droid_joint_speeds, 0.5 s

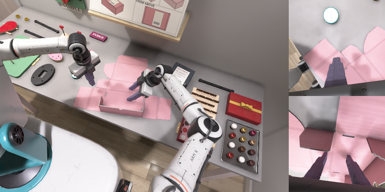R joints 68 23 -83 67 -77 66 -69, 511 -18 819, -13 53 -84, -97 -24 0, 58. L joints 76 39 -84 98 -101 89 -51, 468 175 876, 0 0 -100, 94 -34 0, 0. Torso joints 376. Base. Camera 90 -191 1601, 48 11 -87, 34 -94 7

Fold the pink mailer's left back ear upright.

[0.00, 0.00, 0.00, 0.00, 0.00, 0.00, 0.00, 0.55, -0.02, 0.02, -0.03, -0.25, -0.01, -0.09, -0.60, 1.00, 0.000, 0.000, 0.000, 0.000]
